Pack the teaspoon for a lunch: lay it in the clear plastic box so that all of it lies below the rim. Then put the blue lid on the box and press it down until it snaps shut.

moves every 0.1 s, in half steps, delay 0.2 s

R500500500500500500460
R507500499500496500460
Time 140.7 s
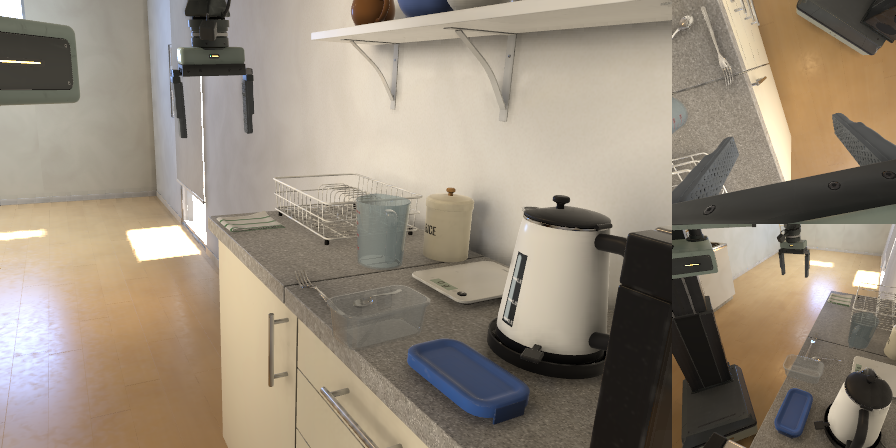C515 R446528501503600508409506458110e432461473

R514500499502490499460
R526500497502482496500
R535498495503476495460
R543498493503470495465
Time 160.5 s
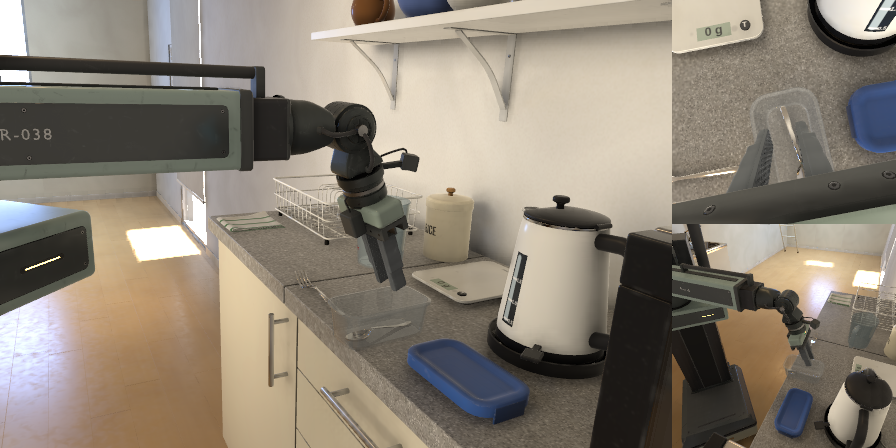C515 R526579451532593519552500414029e482517427

hold
R503500495500508503540
R508502488501516504540
R514504479499522506540
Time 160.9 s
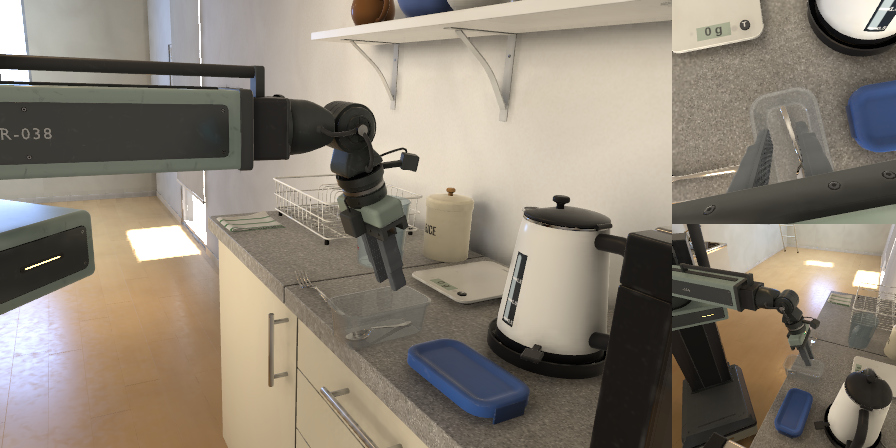C515 R526579451532593519551500414029e482517427

R517504473499528506540
R519504469499534506540
R519504466498538507533
R519504466498538507500
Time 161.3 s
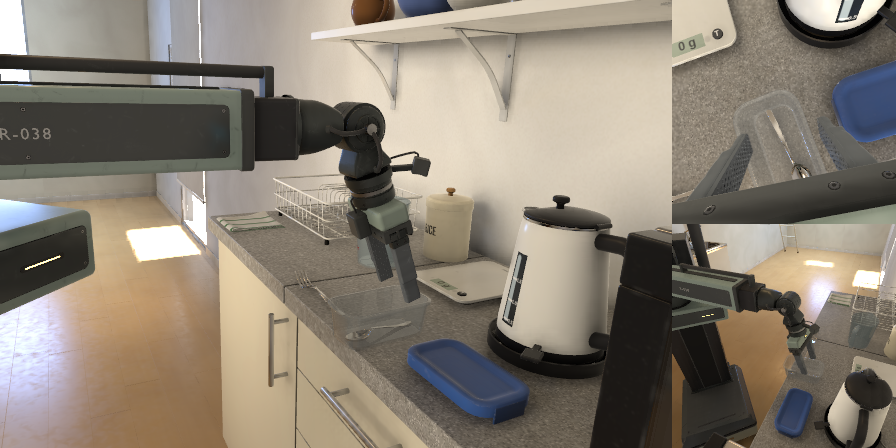C515 R529580446531594513535502406091e485517427

R519504466499538506500
R519502466498538504500
R521502465498538504500
R521502465498538504500
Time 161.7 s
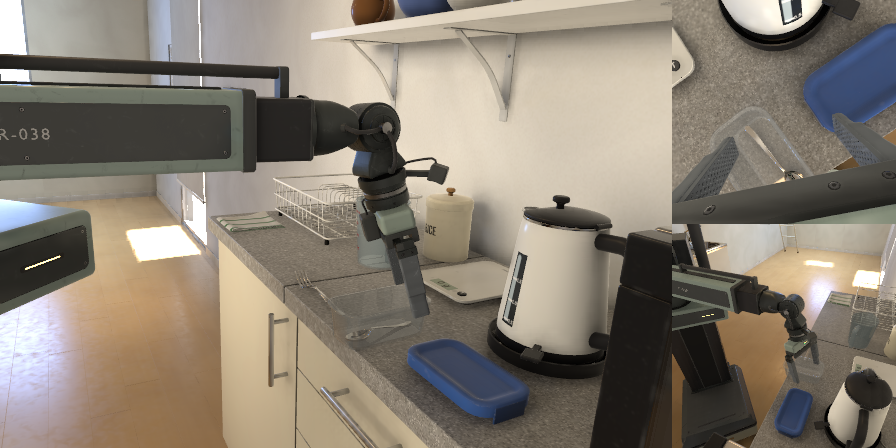C515 R533581439529596504508502400110e490517426

R519500464497538503500
R519500466496538501500
R519500466497540500500
R521498465497540500500
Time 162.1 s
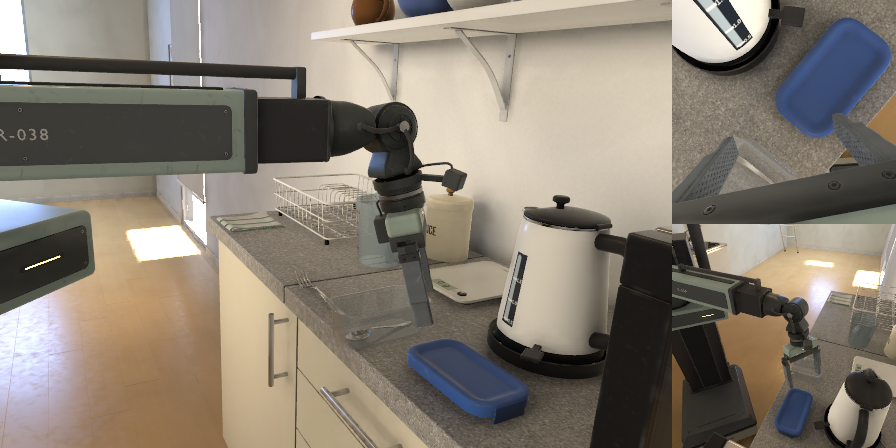C515 R537582432527596495480500402110e496517425

R519498464497538500500
R521498465497538500500
R519498466496538498500
R519496466496538498500
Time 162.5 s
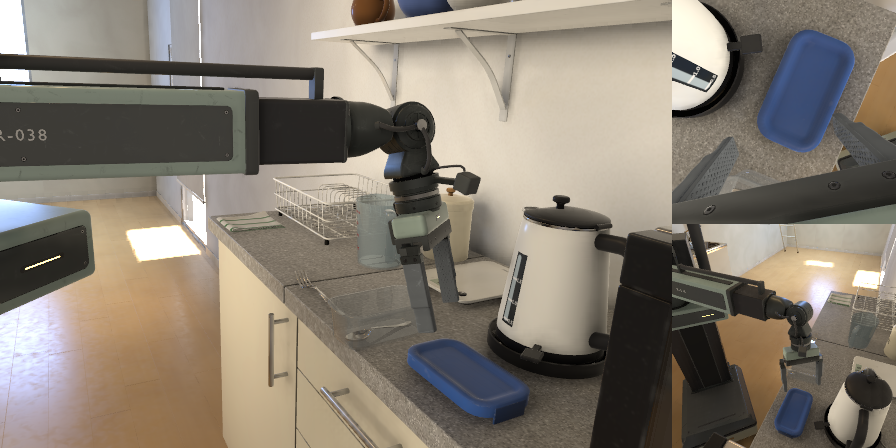C515 R542581424524596486453499412110e501517425

R519496466496538495500
R519494464496538495500
R519494466496538495500
R517494468495534494500
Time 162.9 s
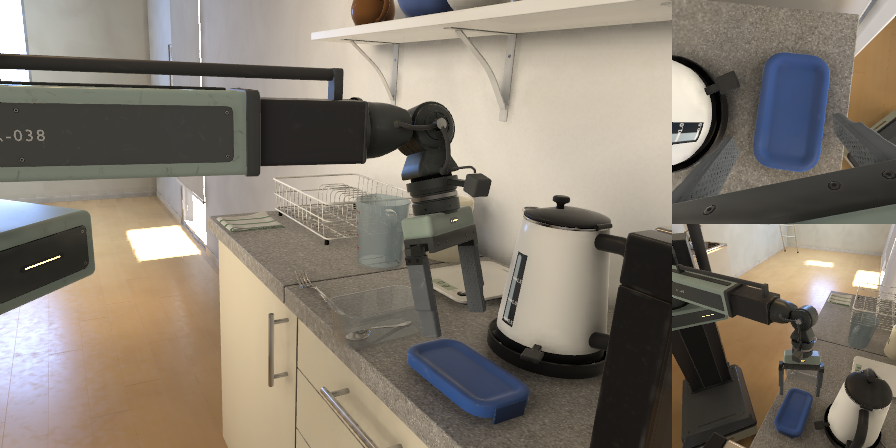C515 R546581417521595477430499429110e507517424

R517496470495532494500
R514496476496526495500
R512496483497518497500
R505496491499510498500
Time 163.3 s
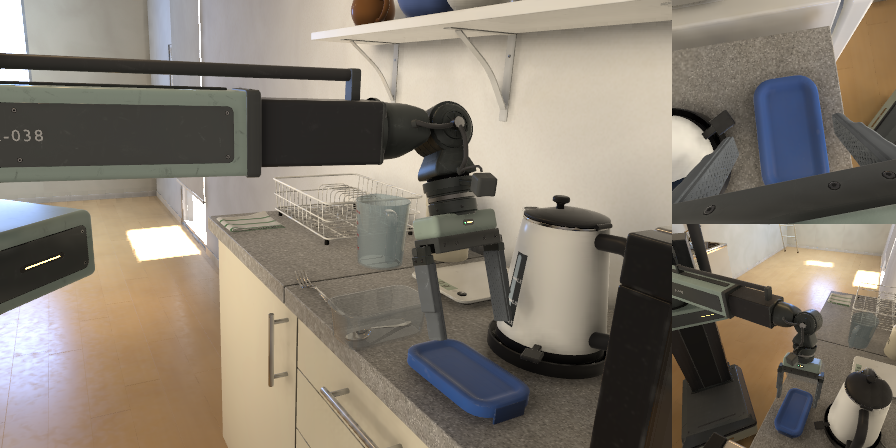C515 R549580411518594470414500448110e513517423

hold
hold
R496500493500500500497
R494500487
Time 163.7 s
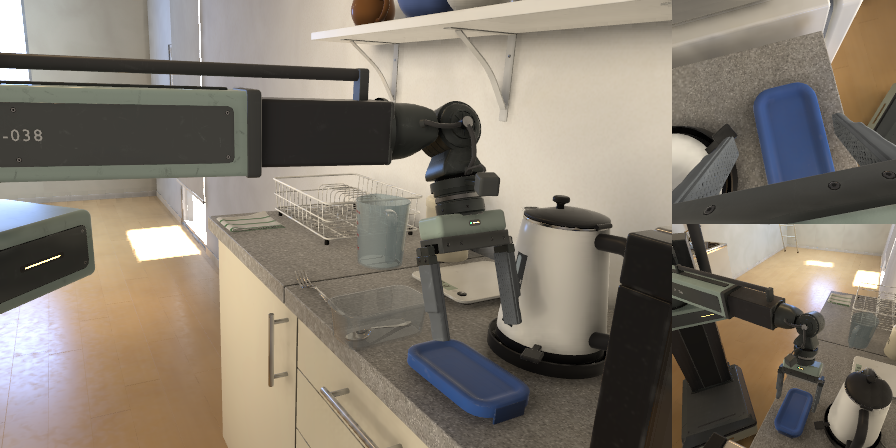C515 R550579409517593468411500454110e515517422

hold
hold
hold
hold
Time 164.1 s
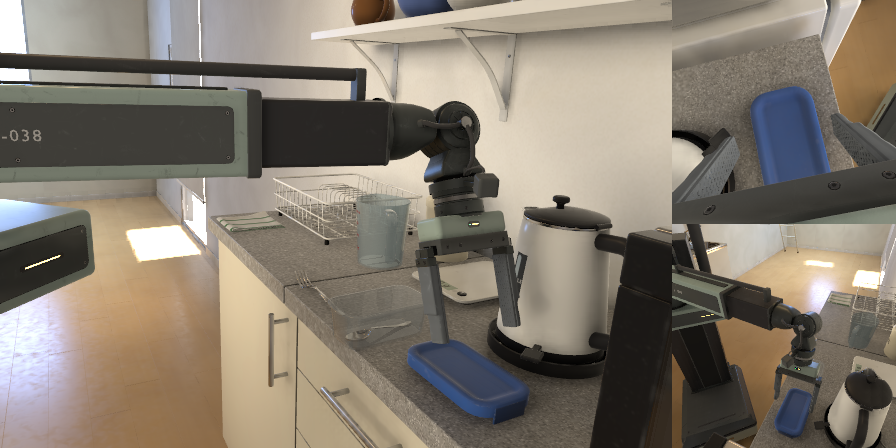C515 R550579407517593468411500454107e514517421

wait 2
R500504500
R500516500e500518503
R500534500e501532502
R500548500e502544499
R500556500e505548496
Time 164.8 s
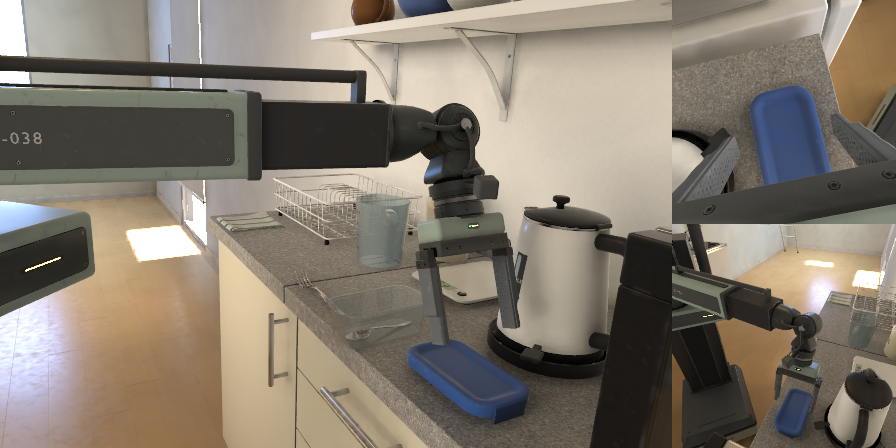C515 R550581407517593468411500454107e514518421

R500558500e505546496
R500556500497502500500e503546497
R500550500e500546503
R500536500496500498500e495540507
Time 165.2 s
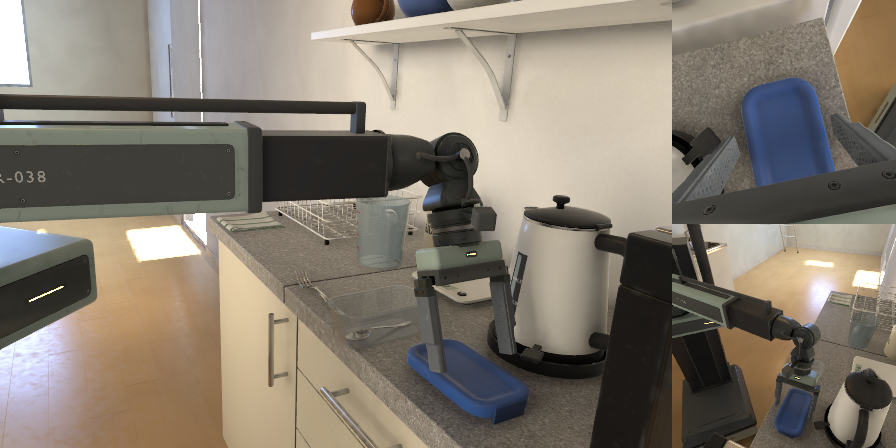C515 R550591407516594469411500454107e515528420

hold
hold
hold
hold
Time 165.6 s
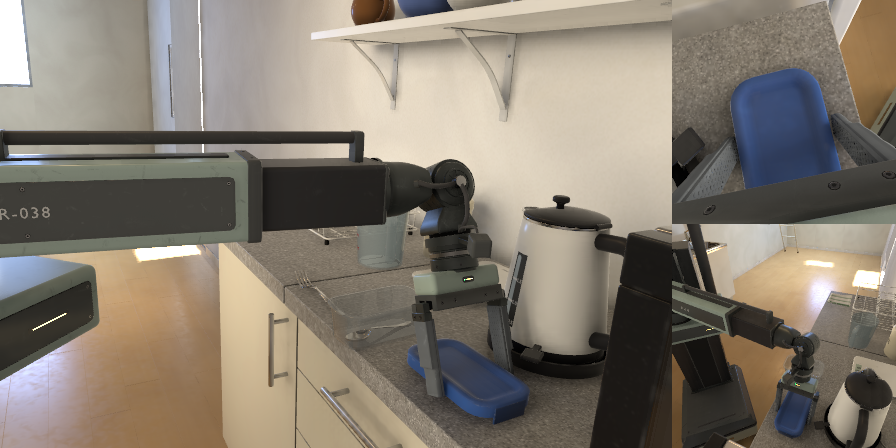C515 R550598407517593467411500454107e515536421

hold
R500500500500500500493
hold
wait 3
R500500500500500500493
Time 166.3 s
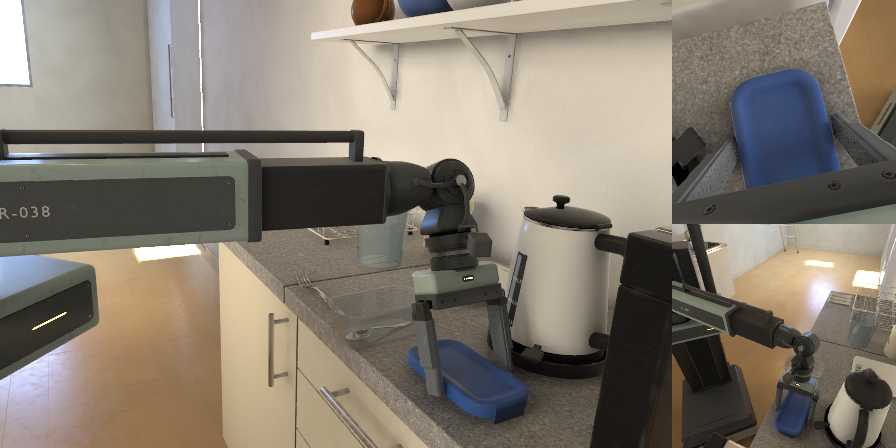C515 R550598407517593467411500454107e515535421

hold
hold
hold
R500500500500500500493
R500500500500500500504
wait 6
R500498500
R500488500e499488498
R500472500e499472498
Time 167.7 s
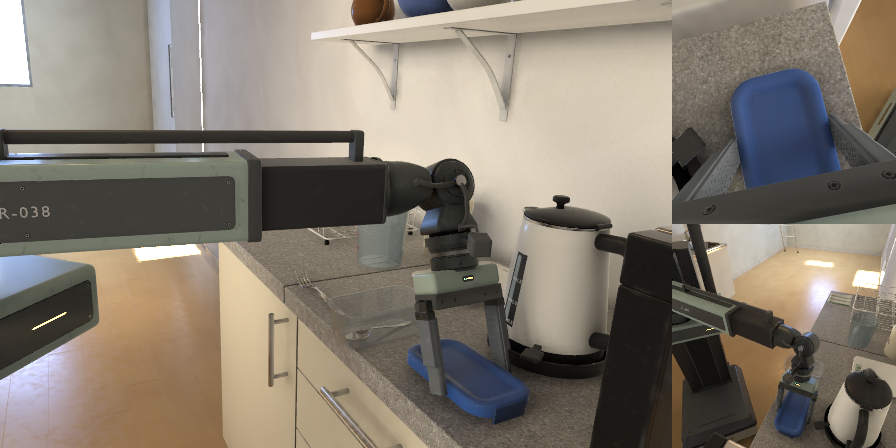C515 R550598407517593467411500454097e515536421

R499454498e497460503
R499444498e497454505
R498442501e495454507
R501444502e498454504
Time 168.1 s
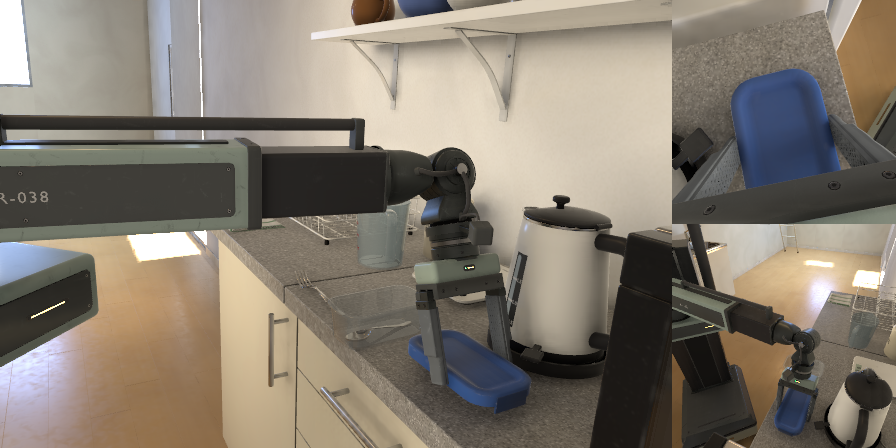C515 R550594407517593467411500454097e514531421

R500448500e500454500
R500458500e502454493
R500474500e502472493
R500492500
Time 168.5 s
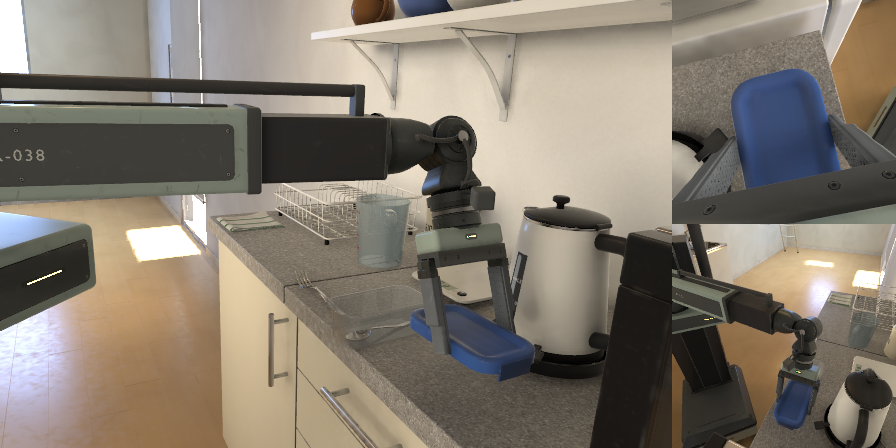C515 R550582407517593466411500454097e514520422

hold
hold
hold
R497502505501494502500
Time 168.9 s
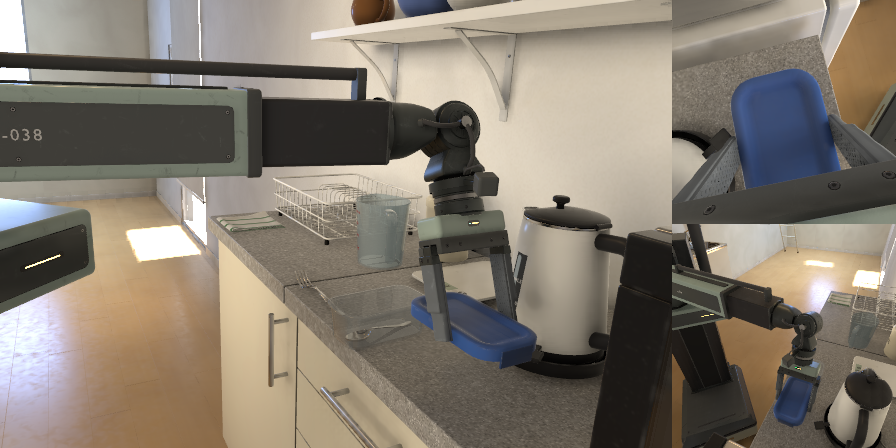C515 R550579407517593467411500454097e514517421

R493502514503486503500
R488504520503476503500
R484504528504470505500
R481504531504466505500
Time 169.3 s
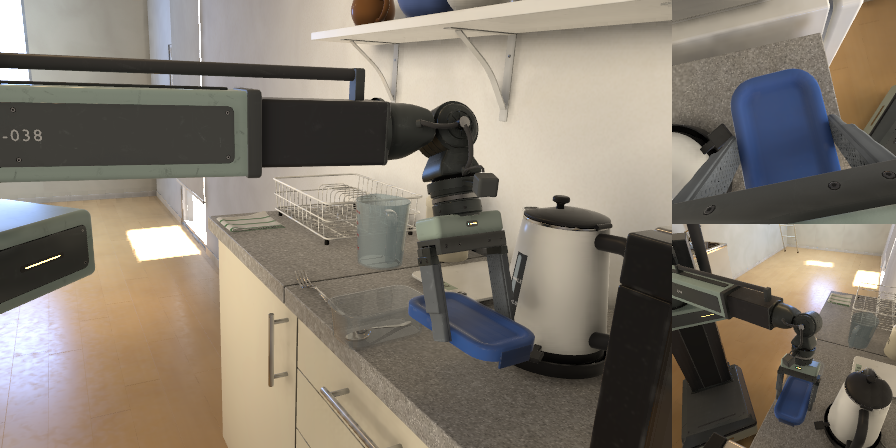C515 R549580409517593469413499450097e513517422

R481504534504464505500
R481506534505462503500
R481506536505462503500
R481504536505462503500
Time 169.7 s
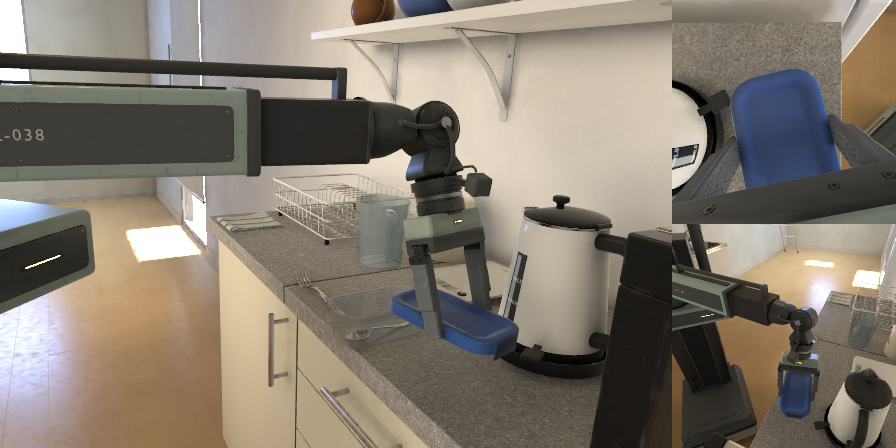C515 R545580415521595476428498431097e508517423

R481502534503462503500
R481500534503462503500
R481500534504462502500
R479500535503462500500
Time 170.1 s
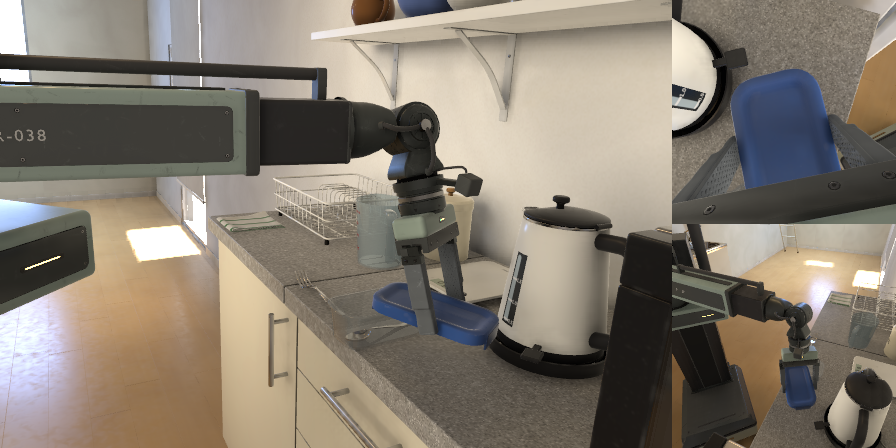C515 R541581422524596485450499414097e502517423

R479500535503462500500
R481500536502462499500
R482500535503462497500
R479498535503462497500
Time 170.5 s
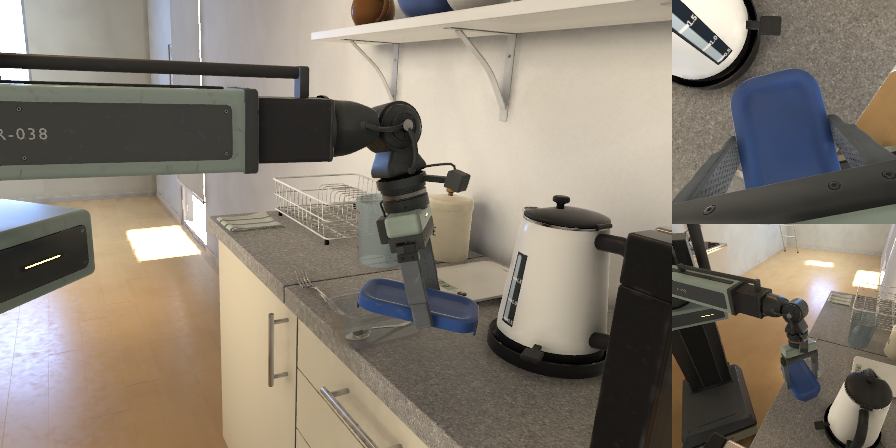C515 R537581430526596493476500403097e496517424

R479498535502462496500
R479496535502462496500
R481496534502462496500
R481496534502462496500
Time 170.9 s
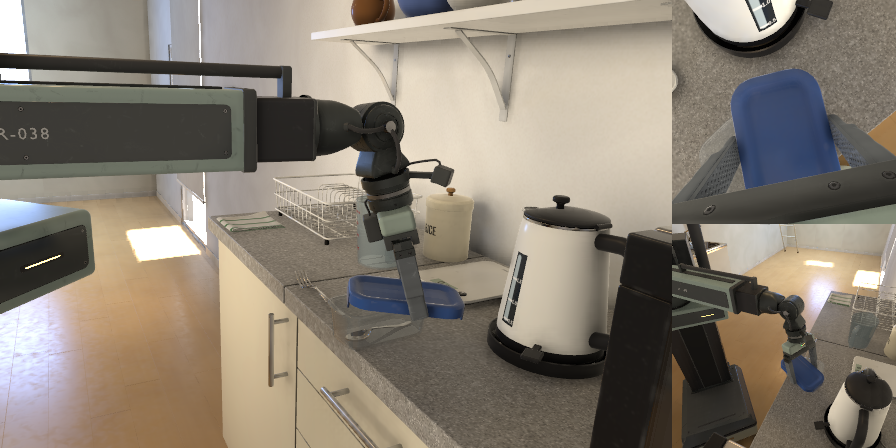C515 R533581436529596501500501400097e490517425

R481496534502464493500
R480494532502466493500
R480494529501468494500
R486496524501474494500
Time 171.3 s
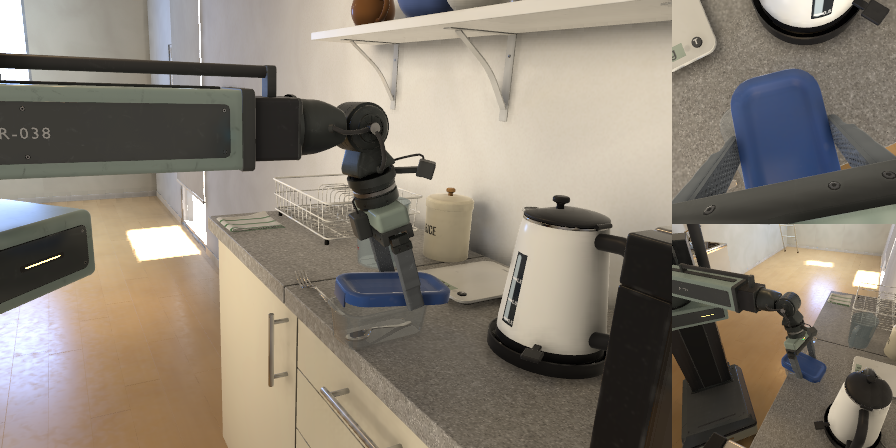C515 R529580444531594511531502405097e486517426

R491498518501480494500
hold
R498498501
hold
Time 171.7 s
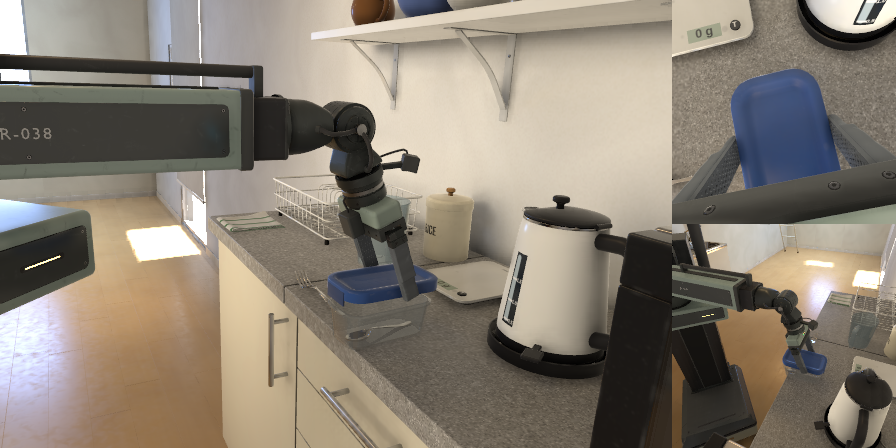C515 R526580449532593518549500413097e482517426

hold
R500500500
hold
R500502500
R500504500
R500506500
R500506500
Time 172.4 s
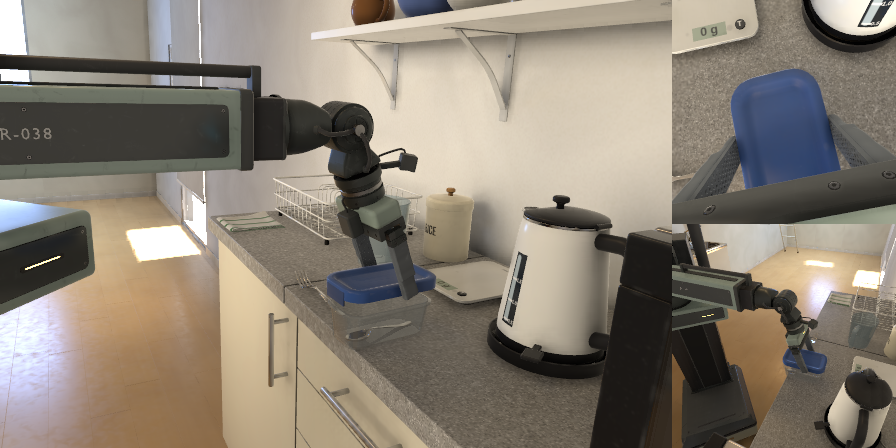C515 R525580450532593518550500413097e481517426

R500506500
R500508500
R500510500
R500510500
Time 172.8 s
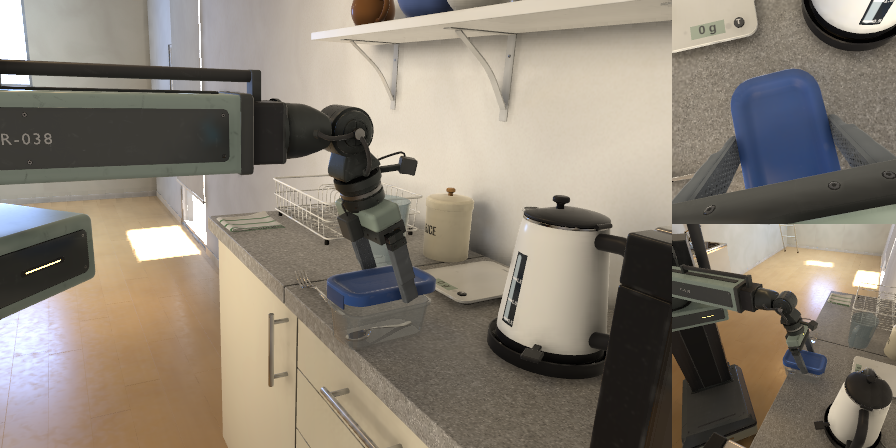C515 R525581450532593518550500413097e481519426

R500510500
R500510500
R500500500e500500500
R500494500
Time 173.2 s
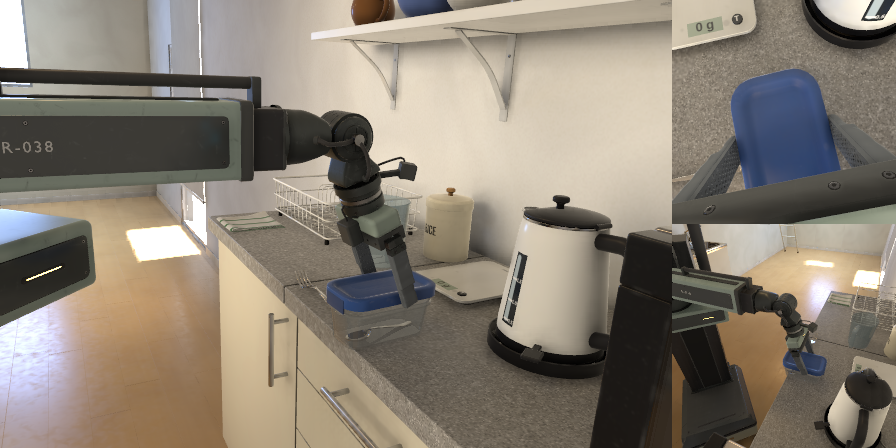C515 R525583450532593518550500413097e481521426

hold
hold
hold
hold
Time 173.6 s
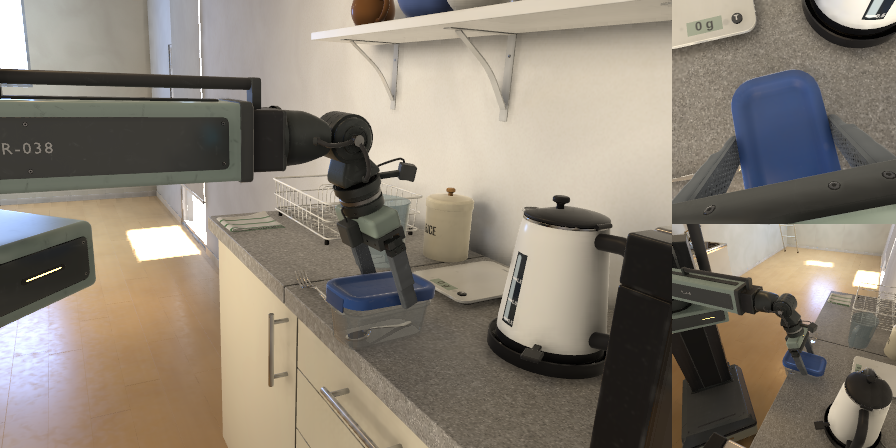C515 R525583450532593518550500413097e481521426

hold
hold
hold
R499498498
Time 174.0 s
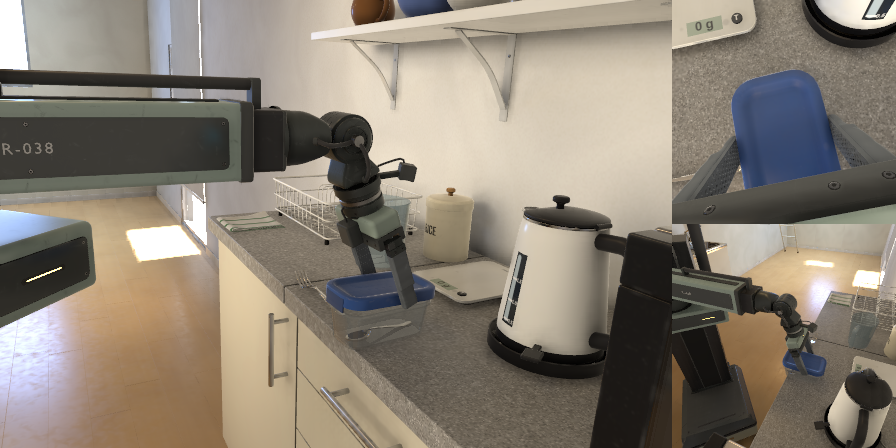C515 R525583450532593518550500413097e481521426

hold
R497500500
hold
R500500500
hold
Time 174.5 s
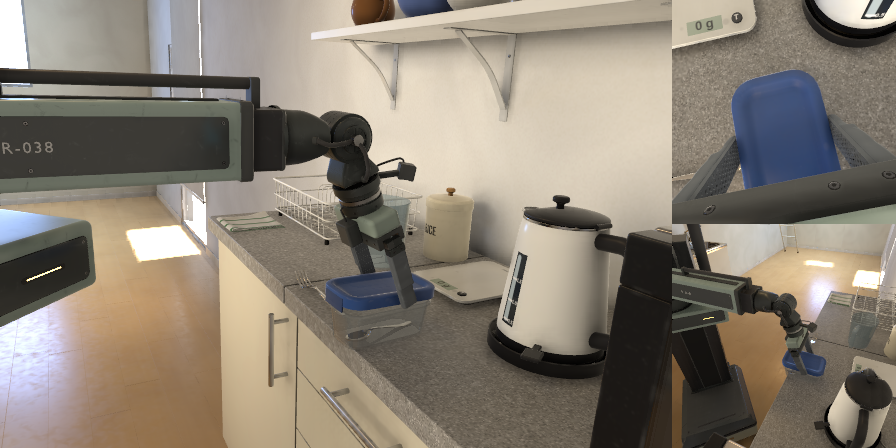C515 R525583450532593518550500413097e481520426

hold
R500502500
R500506500
R500508500
R500508500
R499508498
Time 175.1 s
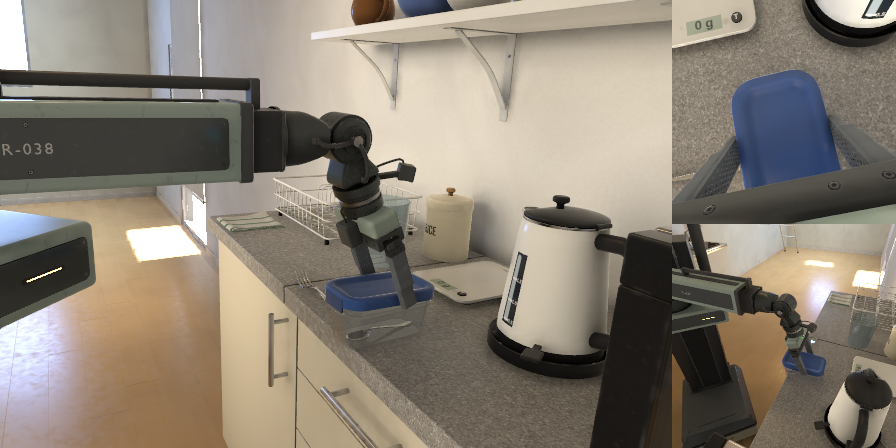C515 R525583450532593518550500413097e481521426

R499508498
R500508500
R500498500e501496502
hold
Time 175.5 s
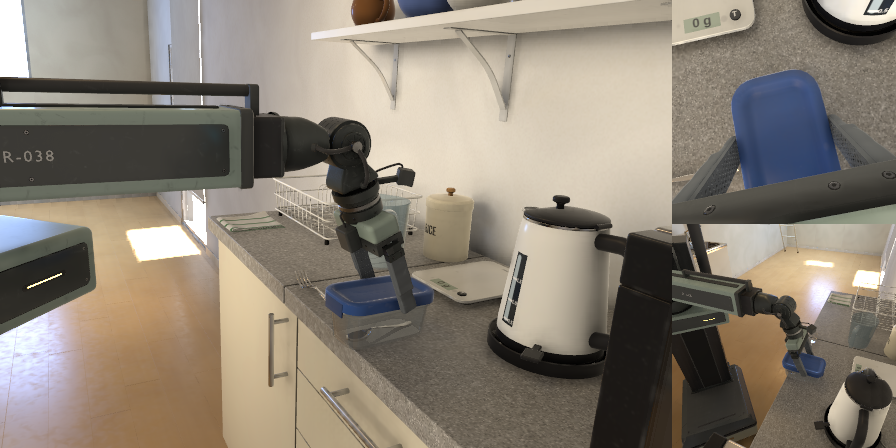C515 R525585449533593519550500413097e481523426

hold
hold
hold
R500500500500500500513
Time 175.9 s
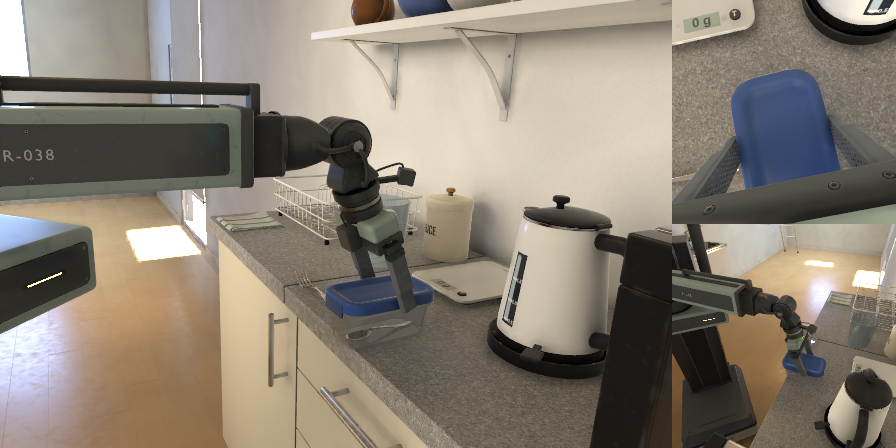C515 R525585449532593518550500413097e481522426

hold
hold
hold
hold
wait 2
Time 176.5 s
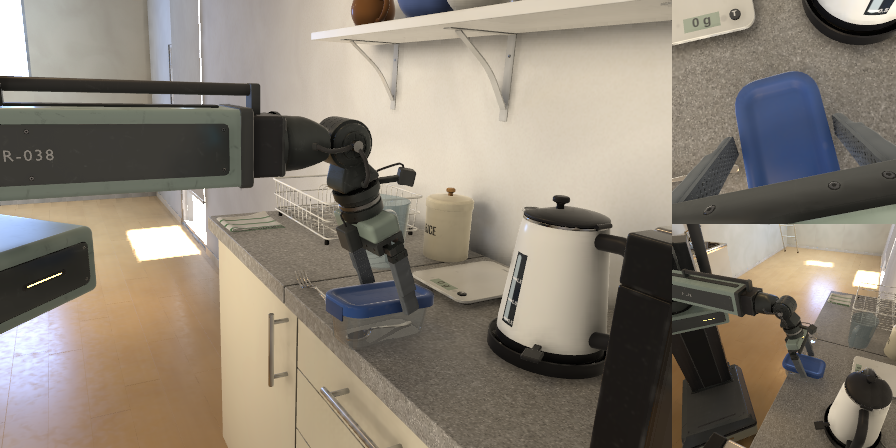C515 R525585450532593518550500413110e481522426

hold
R500496500
R500486500e499486498
R500476500e499476498
R500476500e499478498
hold
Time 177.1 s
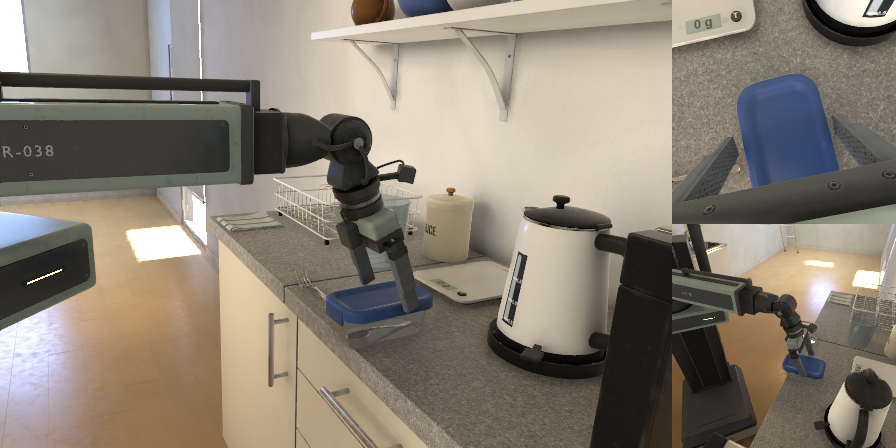C515 R525583450532593518550500413110e481521426

hold
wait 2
R499500498500500500460
R500500500500500500460
R500500500500500500460
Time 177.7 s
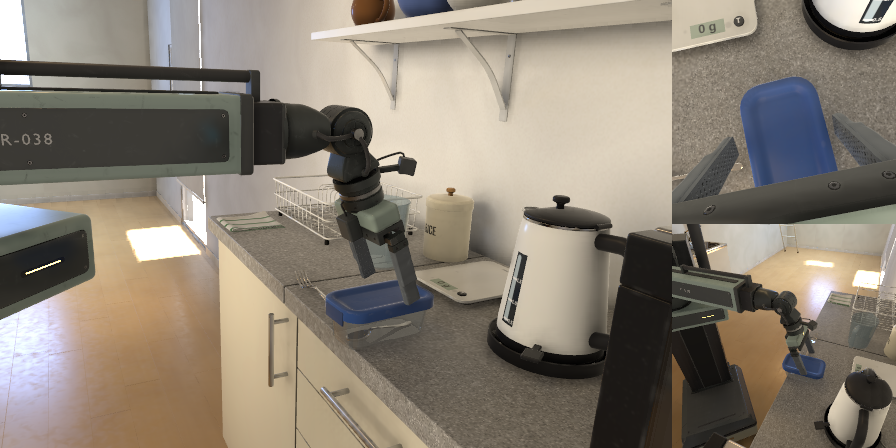C515 R525581450532593518550500413110e481518426

hold
R500500500500500500460
R500500500500500500460
R500500500500500500464
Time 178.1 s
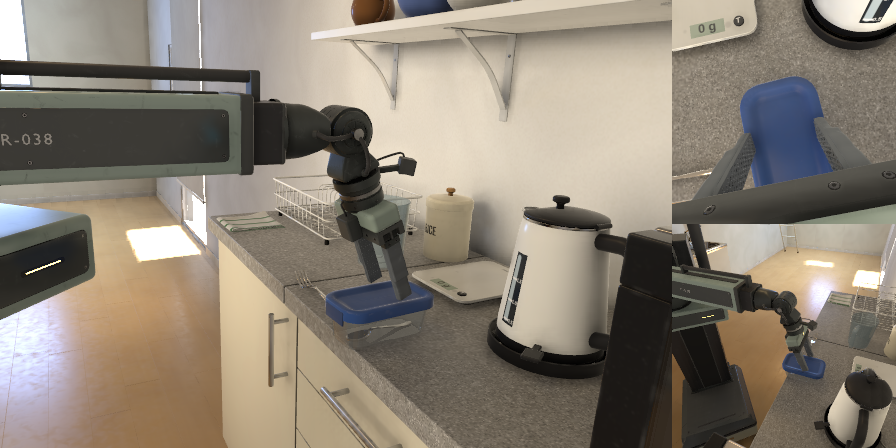C515 R525581450532593518550500413070e481518426

hold
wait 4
R500502500
R500504500
R500506500
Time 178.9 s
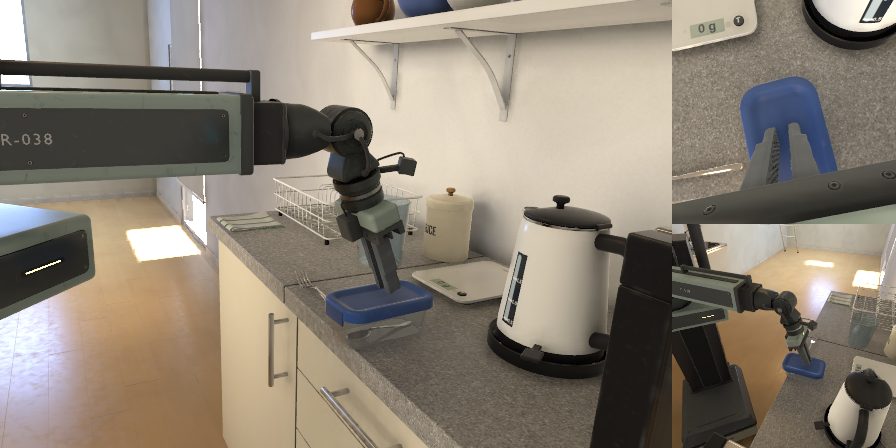C515 R525581450532593518550500413014e481518426

R500506500
R500508500
R500510500
R500510500
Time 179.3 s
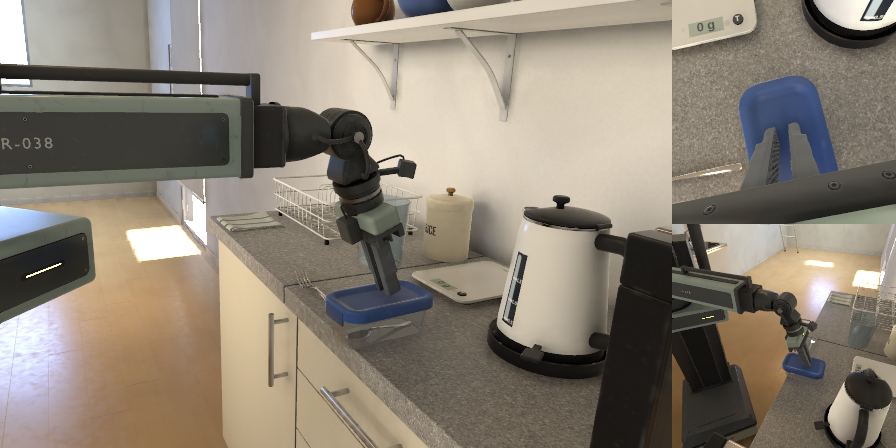C515 R525582450532593518550500413014e481520426

R500508500
R500512500
R500514500
R503502500498500501500e500498500
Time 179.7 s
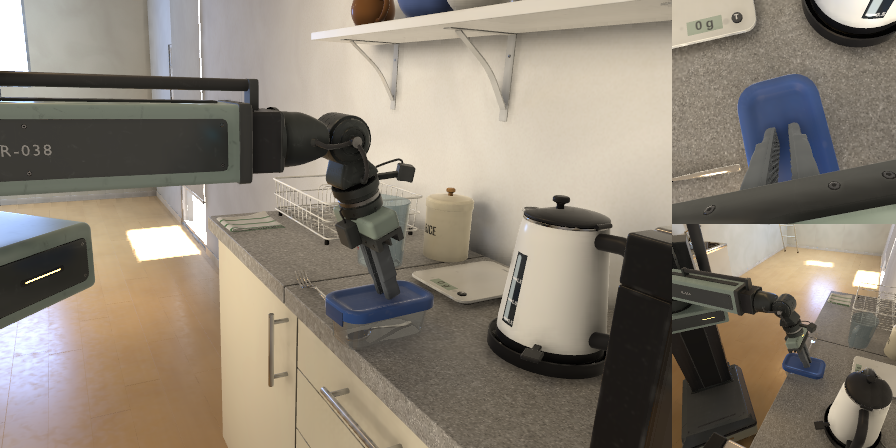C515 R525583450533593519550500413014e481521426

R504504502498500501500
hold
R504504502500500503500
hold
